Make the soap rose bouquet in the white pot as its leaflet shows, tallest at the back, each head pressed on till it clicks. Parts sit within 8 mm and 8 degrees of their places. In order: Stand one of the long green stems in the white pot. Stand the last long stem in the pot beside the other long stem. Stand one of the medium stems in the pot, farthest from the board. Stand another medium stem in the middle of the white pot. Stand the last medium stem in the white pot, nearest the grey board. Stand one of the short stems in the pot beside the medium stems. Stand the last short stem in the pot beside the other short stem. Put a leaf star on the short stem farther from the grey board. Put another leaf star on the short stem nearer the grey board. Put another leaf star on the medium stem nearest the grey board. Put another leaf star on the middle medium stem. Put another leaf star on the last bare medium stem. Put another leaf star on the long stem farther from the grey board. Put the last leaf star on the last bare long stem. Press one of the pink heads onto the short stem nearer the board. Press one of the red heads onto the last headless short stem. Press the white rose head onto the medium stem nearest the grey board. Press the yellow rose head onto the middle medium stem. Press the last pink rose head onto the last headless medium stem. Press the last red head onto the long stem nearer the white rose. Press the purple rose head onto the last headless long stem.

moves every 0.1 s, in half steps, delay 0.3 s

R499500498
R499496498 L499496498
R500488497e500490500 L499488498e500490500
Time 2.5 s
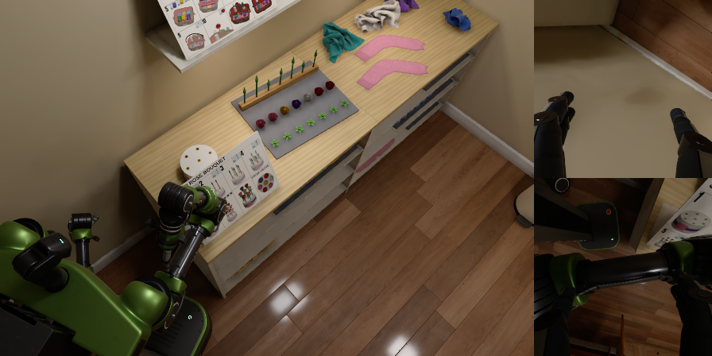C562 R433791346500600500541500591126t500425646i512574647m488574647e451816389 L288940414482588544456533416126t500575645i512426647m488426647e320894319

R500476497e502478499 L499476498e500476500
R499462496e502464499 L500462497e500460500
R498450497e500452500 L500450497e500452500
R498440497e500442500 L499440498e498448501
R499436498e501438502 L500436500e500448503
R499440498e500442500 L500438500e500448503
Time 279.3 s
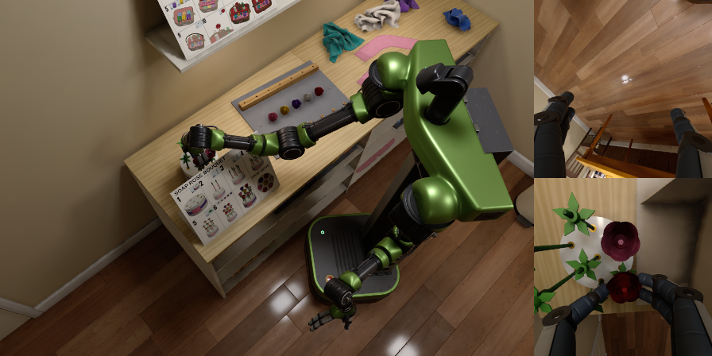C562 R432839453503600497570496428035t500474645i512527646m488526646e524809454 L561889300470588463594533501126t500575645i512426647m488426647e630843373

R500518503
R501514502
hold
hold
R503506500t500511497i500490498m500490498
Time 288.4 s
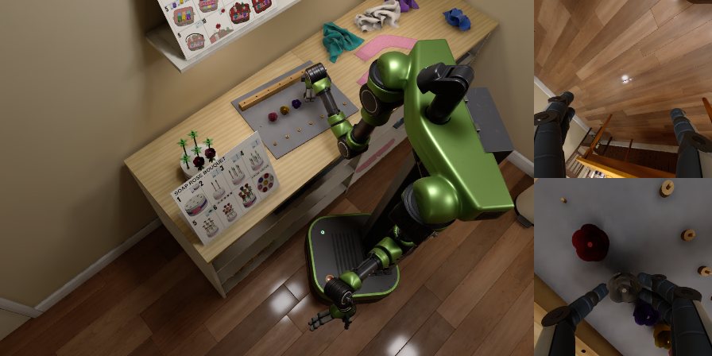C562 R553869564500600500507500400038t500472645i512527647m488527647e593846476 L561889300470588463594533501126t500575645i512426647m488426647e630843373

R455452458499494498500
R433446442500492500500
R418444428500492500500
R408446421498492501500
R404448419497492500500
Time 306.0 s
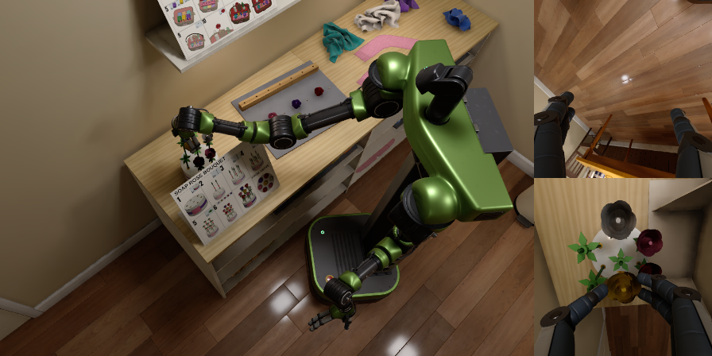C562 R424827463504600498569496428037t500472645i512527647m488526646e516798459 L561889300470588463594533501126t500575645i512426647m488426647e630843373

hold
hold
hold
hold
hold
hold
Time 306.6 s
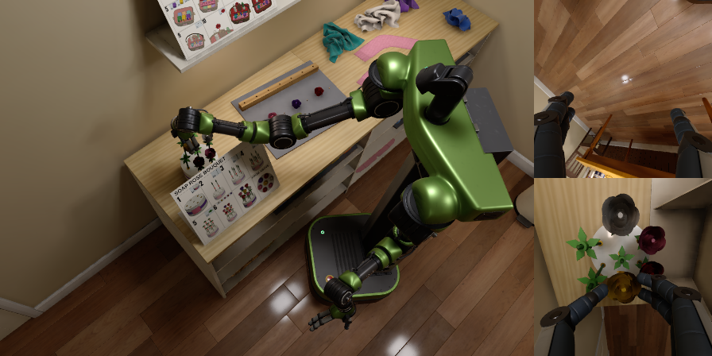C562 R423828463503600497570496429037t500472645i512527647m488526646e516798459 L561889300470588463594533501126t500575645i512426647m488426647e630843373

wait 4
R507498503t500515496i500486496m500487497
R509498506t500522493i500480494m500482495
R511500509i500480493m500481494
R511498509t500523492
R513498508
R513498508
R513500508
R513500508
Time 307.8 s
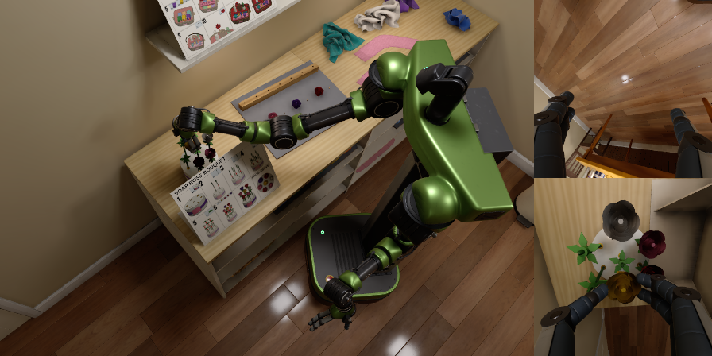C562 R425828464503600497570496429036t500473645i512526646m488525646e517799459 L561889300470588463594533501126t500575645i512426647m488426647e630843373

R513500508
R513498508
R511500509
R511500509
R510504507
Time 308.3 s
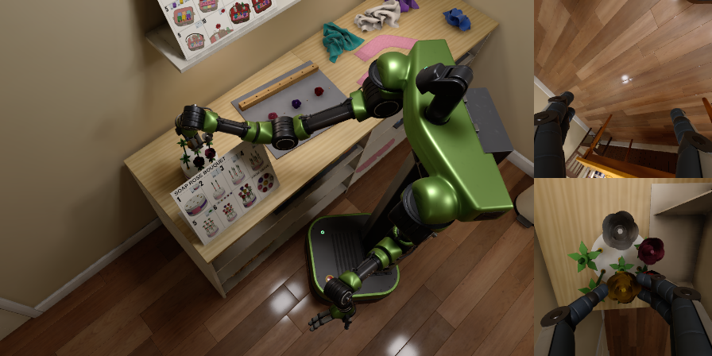C562 R427828466503600497570496429036t500473645i512526646m488525646e519802460 L561889300470588463594533501126t500575645i512426647m488426647e630843373

R509508506
R507510503
R503510500
R503510500501502502500
R503512500
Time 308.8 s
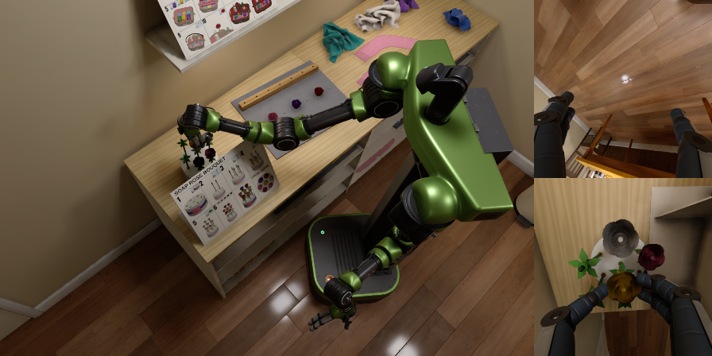C562 R429829467503600497570496429036t500473645i512526646m488525646e520804461 L561889300470588463594533501126t500575645i512426647m488426647e630843373

R503516500
R500520500
R500524500
R501528502
R501500502
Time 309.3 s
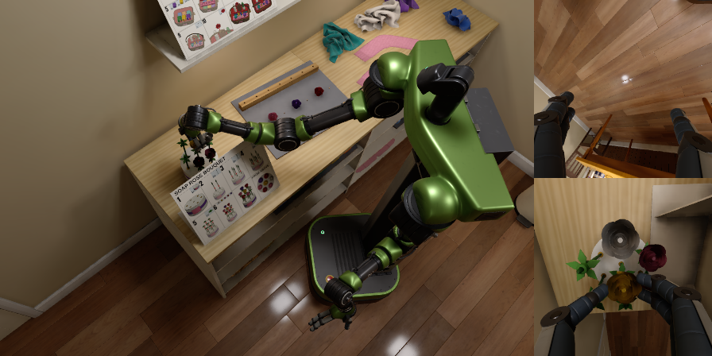C562 R429830467502600497569497428035t500473644i512526646m488525646e520805461 L562889300470588463594533501126t500575645i512426647m488426647e630843373

R503500500
hold
hold
R506502501
hold
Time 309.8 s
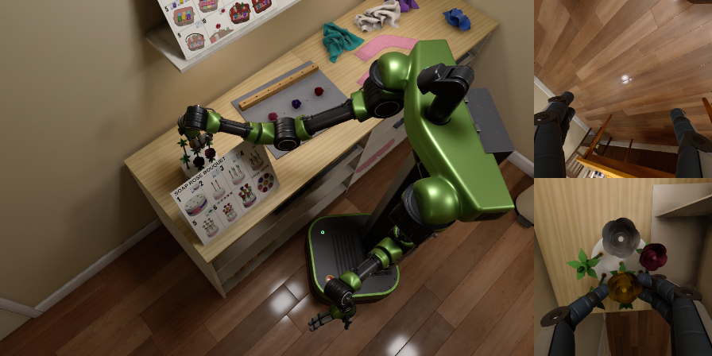C562 R428830467502600497569496428035t500474644i512526646m488526646e520804461 L561889300470588463594533501126t500575645i512426647m488426647e630843373

hold
hold
R503502500
hold
hold
Ri500481495
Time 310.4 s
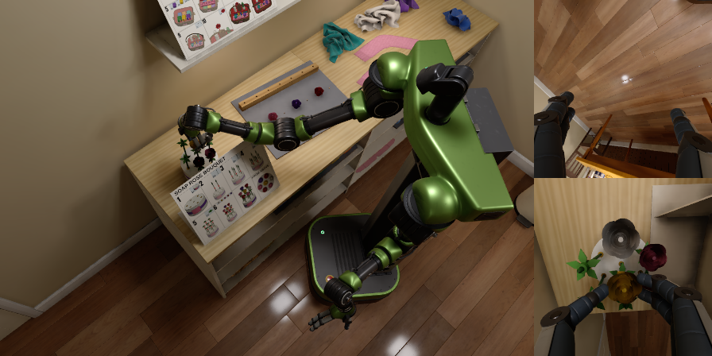C562 R429830467502600497569496428035t500474644i512526646m488526646e520805461 L561889300470588463594533501126t500575645i512426647m488426647e630843373

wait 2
R500496497
R495488494
R488488487499498498500
R482488481
R480494480
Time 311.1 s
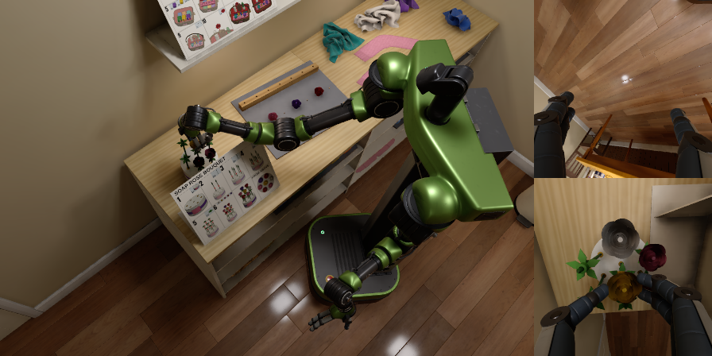C562 R429830467503600497569496428035t500474644i512527646m488526646e520805461 L561889300470588463594533501126t500575645i512426647m488426647e630843373

R480494480
R485496486
hold
hold
R503498500
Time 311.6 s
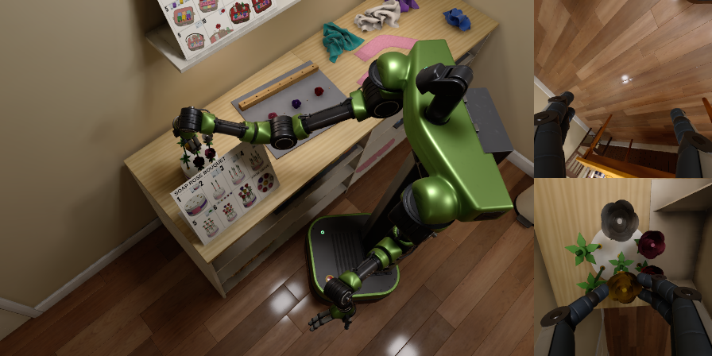C562 R424828463504600497570495429035t500474644i512527646m488526646e517800459 L561889300470588463594533501126t500575645i512426647m488426647e630843373

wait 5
R504498502
R506498505
R510498507
R513498511
R513498511
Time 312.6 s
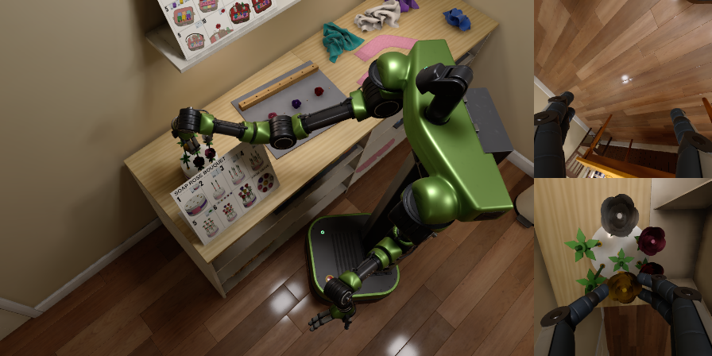C562 R424828463503600497570495429035t500474644i512527646m488526646e517799459 L561889300470588463594533501126t500575645i512426647m488426647e630843373

R513498511
R511498509
R511500509
R511500509
R511500509
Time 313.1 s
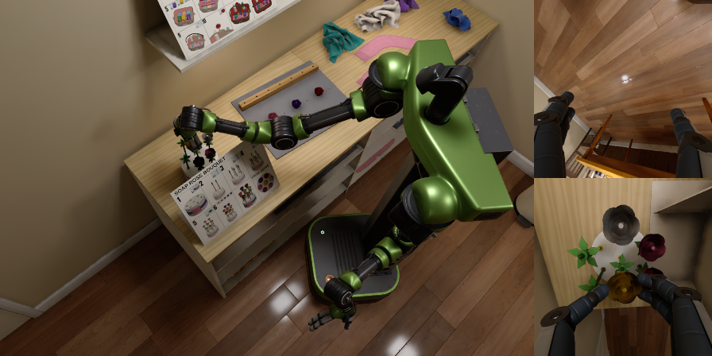C562 R426828465503600497570496429035t500474644i512527646m488526646e518801460 L561889300470588463594533501126t500575645i512426647m488426647e630843373

R510502507
R507506507
R505510504
R504512502
R503512500
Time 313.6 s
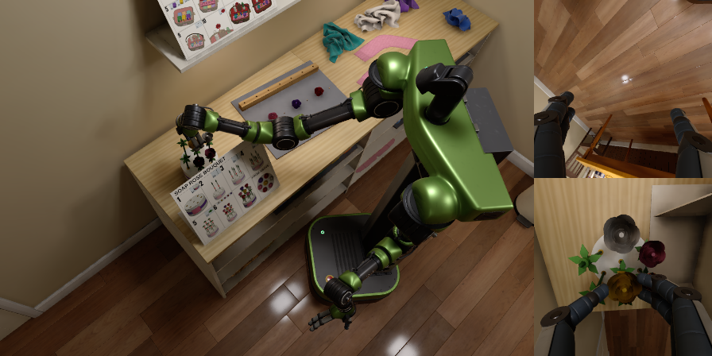C562 R428829467503600497570496429035t500474644i512527646m488526646e519803461 L561889300470588463594533501126t500575645i512426647m488426647e630843373

R503512500
R504512502
R504514502
R504518505
R504520505
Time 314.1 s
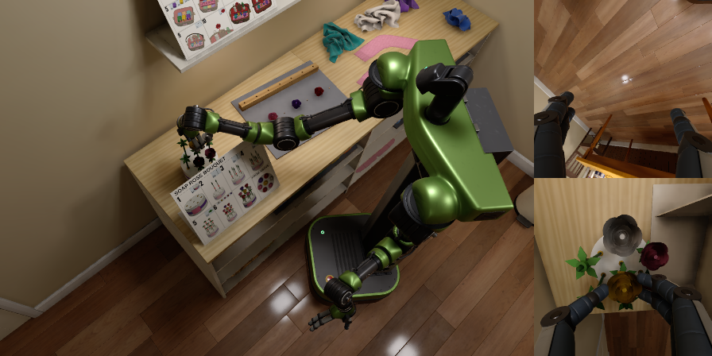C562 R428831467503600497570496429035t500474644i512527646m488526646e520804461 L561889300470588463594533501126t500575645i512426647m488426647e630843373

R505520504
hold
hold
R503506500t500516495i500485496m500486496
R503500500t500506499i500495499m500495499
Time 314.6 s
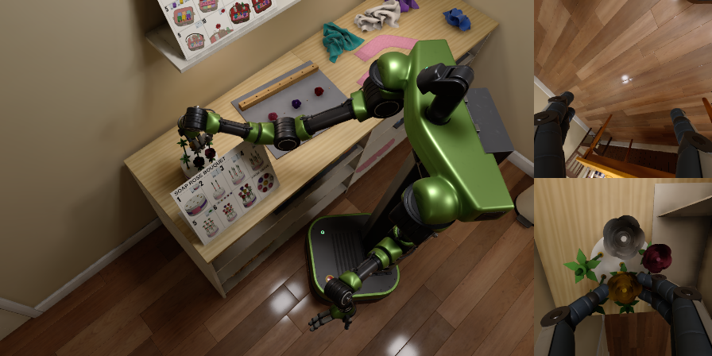C562 R428833468503600497570496429035t500474644i512527646m488526646e520805461 L561889300470588463594533501126t500575645i512426647m488426647e630843373

Rt500499500i500501500m500501500
R503500500t500498500i500502500m500502500
Rt500497500i500503500m500503500
R503496500t500496500i500504500m500504500
R503478500t500493501i500506500m500506500
R504460502t500495501
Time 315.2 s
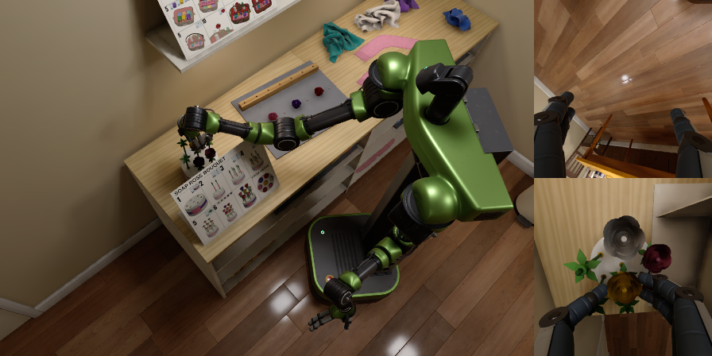C562 R428833468503600497570495429040t500471644i512529647m488528646e520805461 L561889300470588463594533501126t500575645i512426647m488426647e630843373

R519448513501502502500t500496501
R535450529
R564466550501504502500
R584486568500504500500
R597508580500506500500
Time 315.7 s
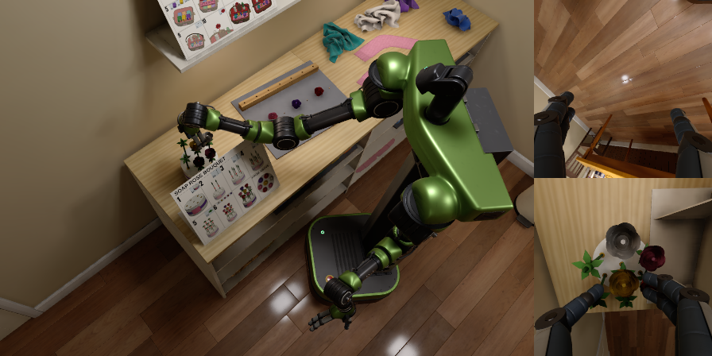C562 R430827469503600497570496428052t500465645i512535647m488534646e520804462 L561889300470588463594533501126t500575645i512426647m488426647e630843373

R600522583502506499500
R599534582502506499500
R597544580502506499500
R596550579
R596552579502506499500
